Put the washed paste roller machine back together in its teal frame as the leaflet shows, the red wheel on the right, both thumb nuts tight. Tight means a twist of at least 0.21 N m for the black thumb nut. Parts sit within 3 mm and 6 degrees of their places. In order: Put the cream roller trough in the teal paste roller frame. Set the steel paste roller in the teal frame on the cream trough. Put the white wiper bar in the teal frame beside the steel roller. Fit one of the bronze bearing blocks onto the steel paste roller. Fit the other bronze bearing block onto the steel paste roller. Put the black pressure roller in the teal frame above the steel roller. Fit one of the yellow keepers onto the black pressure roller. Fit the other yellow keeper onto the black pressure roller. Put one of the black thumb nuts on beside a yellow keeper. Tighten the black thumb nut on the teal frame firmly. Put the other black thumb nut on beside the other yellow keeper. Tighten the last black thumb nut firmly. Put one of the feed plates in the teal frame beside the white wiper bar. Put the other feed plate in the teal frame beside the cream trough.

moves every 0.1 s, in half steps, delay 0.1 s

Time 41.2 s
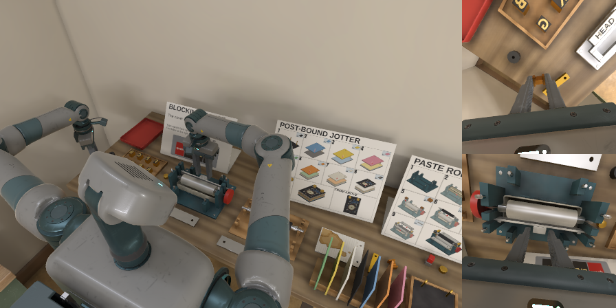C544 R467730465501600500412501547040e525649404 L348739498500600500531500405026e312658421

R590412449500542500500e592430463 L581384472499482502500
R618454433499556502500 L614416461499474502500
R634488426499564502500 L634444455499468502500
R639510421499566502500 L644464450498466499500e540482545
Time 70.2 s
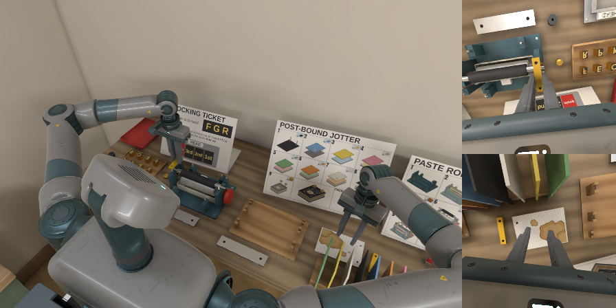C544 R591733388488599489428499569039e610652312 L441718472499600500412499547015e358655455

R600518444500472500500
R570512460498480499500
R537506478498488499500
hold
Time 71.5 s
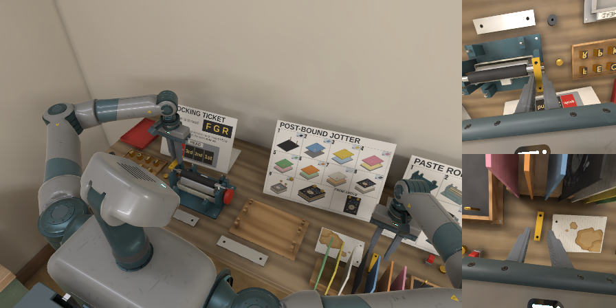C544 R611737377489598486415499553039e610654303 L441718472499600500412499547015e358654455

hold
hold
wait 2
L498500499501500498500
L498502499
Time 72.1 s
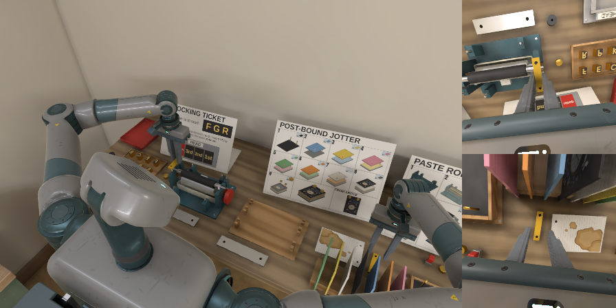C544 R611737377489598486415499553039e610654303 L441718472499600500412499547015e358654455

L498506499
L499508497501500498500
L499512497
L499512497
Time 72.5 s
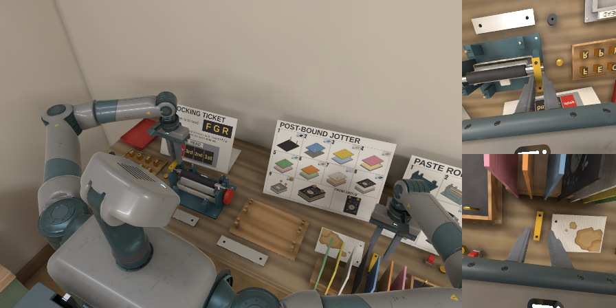C544 R611737377489598486415499553039e610654303 L441719472500600500412500547015e357655455

L498512499
L498512499
L498512499
L498512499
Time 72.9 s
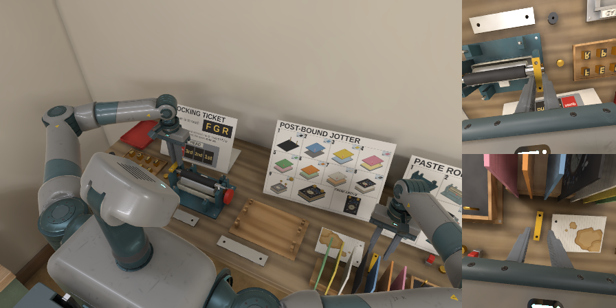C544 R611737377489598486415499553039e610654303 L441722472500600500412500547015e357656455

L498512499
L499512497
L499512497
L499508497
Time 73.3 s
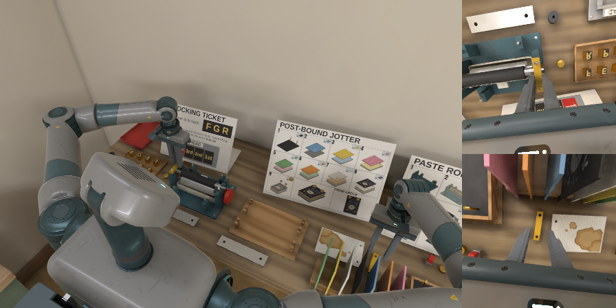C544 R611737377489598486415499553039e610654303 L441724472500600500412500547015e357657455

hold
hold
L498498499
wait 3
R496498499500500500496 L499498497500500500519
hold
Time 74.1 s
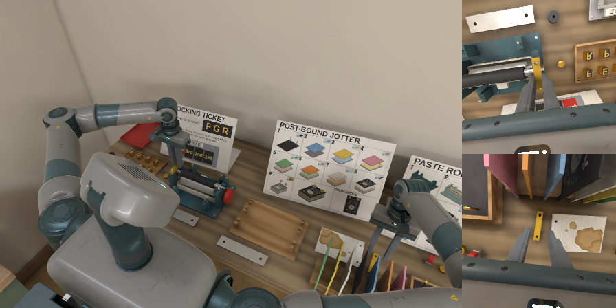C544 R611737377489598486415499553039e610654303 L441724472500600500412500547015e357657455

hold
hold
R499502497 L498492499
R501522496501500498500 L497470501
R502544494 L491442503500496500500
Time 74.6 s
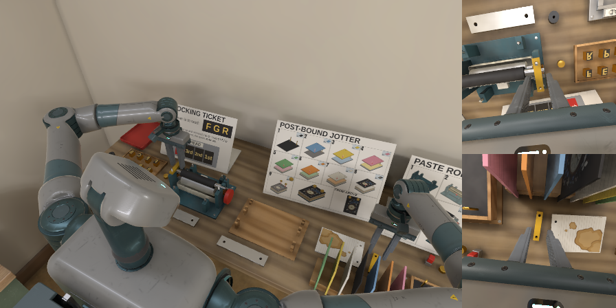C544 R611737377489598486415499553035e610654303 L441724472500600500412500547034e357657455

R502554494499500497500 L465416516500482500500
R499550496 L433412531500466500500
R499532497 L399444547500446500500
L374490558500434500500
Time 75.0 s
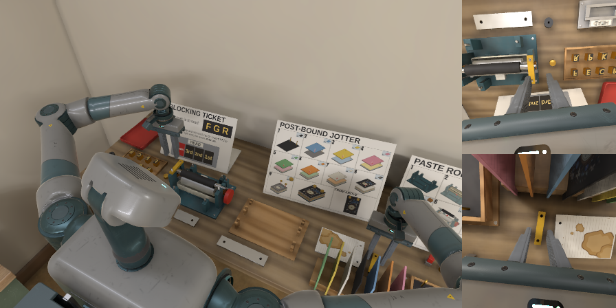C544 R611746376490598485415500553035e610657304 L434711476501600500407500536034e353653453

L359528564500426500500e415510451
L356544567500424500500
L358548567500424500500
L360550568499426502500
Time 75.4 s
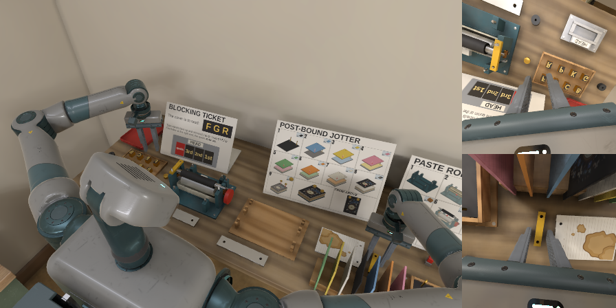C544 R611747376491598485415500553035e610658304 L414714485501600500400501499034e339654445

L358550567501426503500
L358552567501426503500
L358550567502424501500
L359550566502424501500
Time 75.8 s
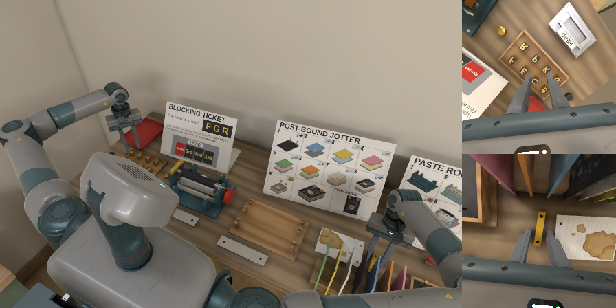C544 R611747376491598485415500553035e610658304 L388724499500600499413500451034e329657438

L361548564502426501500
L371544561501432503500e495506496
L395536550501444503500
L423526536501458503500
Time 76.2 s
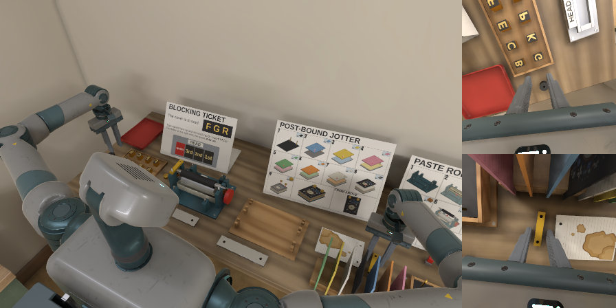C544 R611747376491598485415500553035e610658304 L367732509501600499437500422034e325659435

L458514520502476501500
L482504509
hold
hold
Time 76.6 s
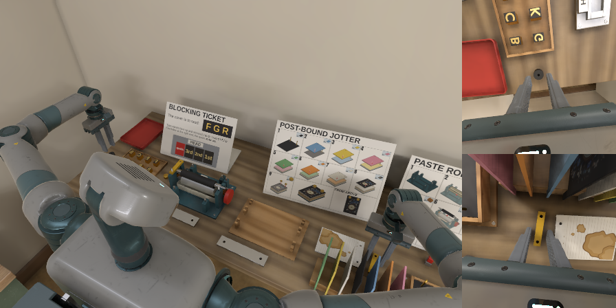C544 R611747376491598485415500553035e610658304 L357735514501600499453500412034e326660435

hold
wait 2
R501500498 L503496497
hold
hold
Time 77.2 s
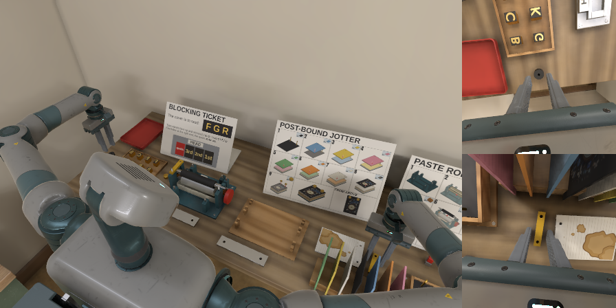C544 R611747376491598485415500553035e610658304 L357735514500600500453500412034e326660435

hold
R499498497500500500475 L501498498500500500512
hold
hold
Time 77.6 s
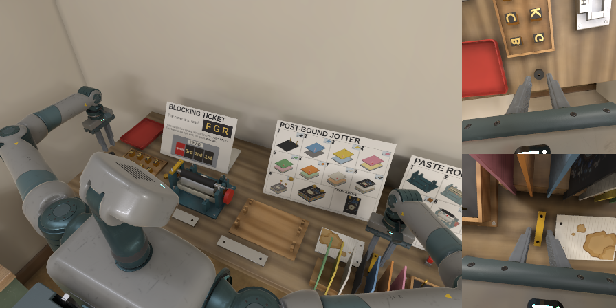C544 R611747376491598485415500553020e610658304 L357735514500600500453500412036e326660435

R501500498
R501498498
R501482498 L498514499
R501454498 L498540499
R491414503 L496562501
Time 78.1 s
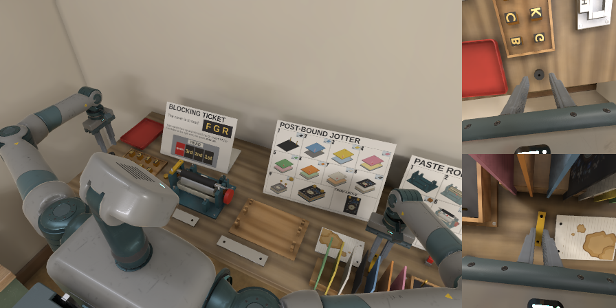C544 R611746376491598485415500553016e610658304 L357736514500600500453500412046e326660435

R478382510e499456497 L496568499
R447378527e497454522 L496552499502500501500
R414398544500498500500e495454542
R386430560
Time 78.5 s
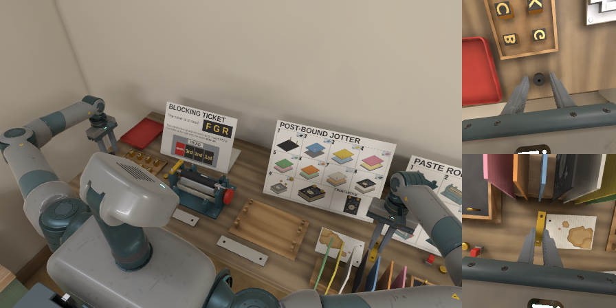C544 R606728379491599486415500553016e610652303 L357747514500600500453500412046e327663436

R370458571 L501500498
R364478576499498502500
R359486576e477486610 L501498498
R359488576e472486613
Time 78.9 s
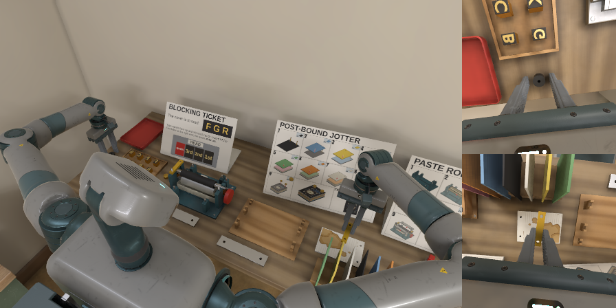C544 R584721392491599485415500552016e609647316 L357747514500600500453500412046e327663436

R358488576502498501500e464486619
R359488576502496501500e457488620
R359490576e446488626
R359488576e438486625
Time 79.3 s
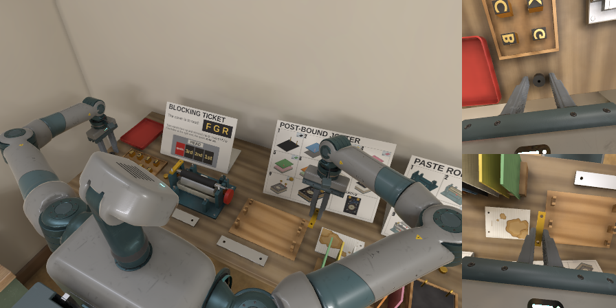C544 R561720405492599485414501551016e603645336 L357748514500600500453500412046e327663436

R359488576501498503500
R360488574
R360488574502498501500
R359488576502498501500e407496617
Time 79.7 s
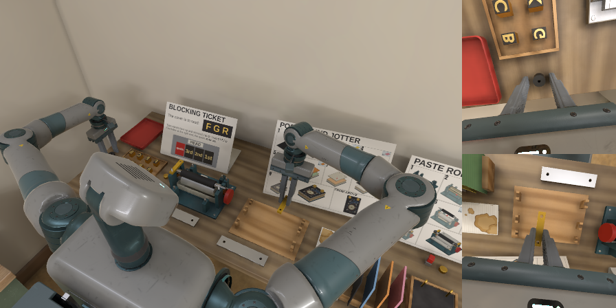C544 R537718419492598485413500550016e592642357 L357748514500600500453500412046e327664436

R359488576e398490612
R359488576502498501500
R360488574502496501500
R363488573
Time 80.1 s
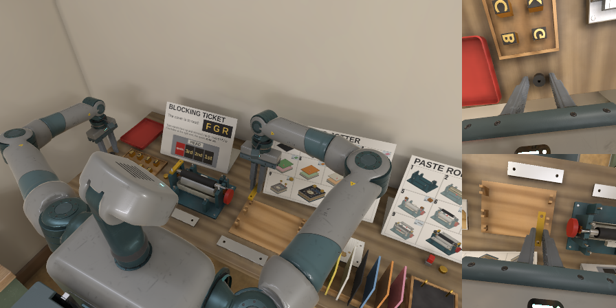C544 R516716431492599485413501549016e576641376 L357748514500600500453500412046e327663436

R367488572
R387496562
R416508544
R452512524
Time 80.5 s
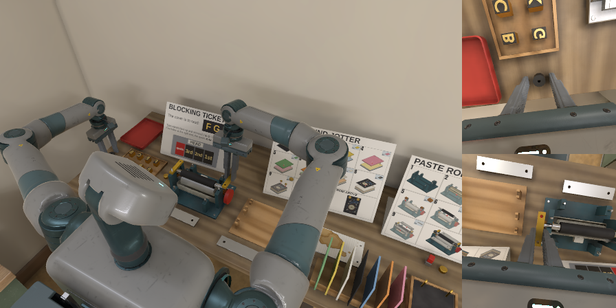C544 R491715445492598484412501548016e556642391 L357748514500600500453500412046e327663436

hold
hold
R501498498
hold
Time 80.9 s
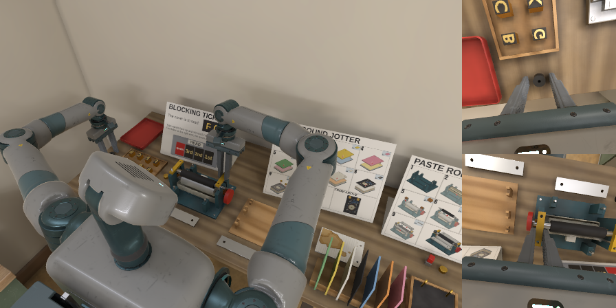C544 R487717447492599485412500548016e550643394 L357747514500600500453500412046e326663436

R501498498500498500500
hold
hold
hold
hold
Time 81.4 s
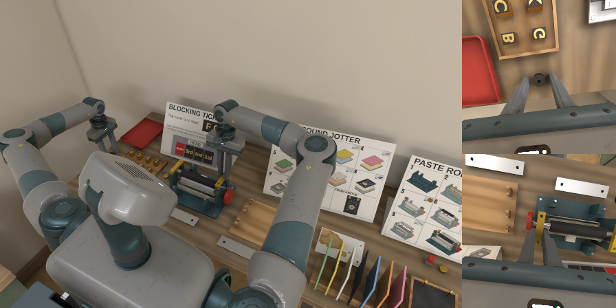C544 R487717447492599485412500547016e550643394 L357748514500600500453500412046e326663436

hold
hold
R501496496
hold
hold
R501498496
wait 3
R501500498497502501500
R501504498
R501508498e492504504
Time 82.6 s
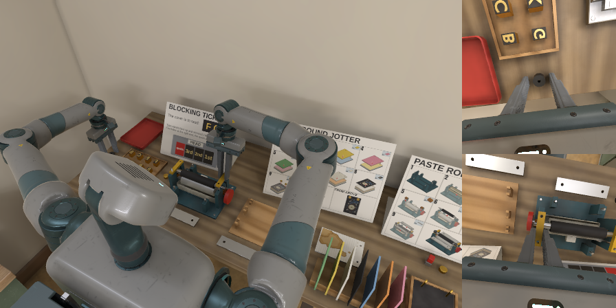C544 R487717447492599485412500547016e550643394 L357748514500600500453500412046e327663436

R501510496
R501512496
R499512496
R501512496
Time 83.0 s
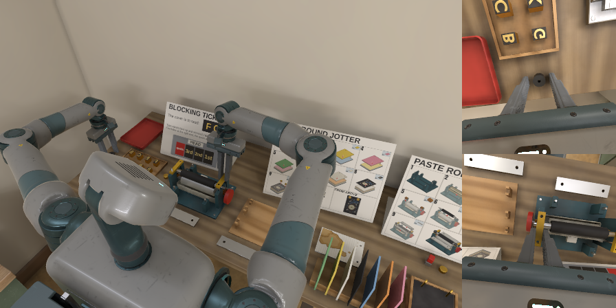C544 R487719447491598484412500548016e550644395 L357748514500600500453500412046e327663436

R501512498
R501512498
R501512496
R499512496
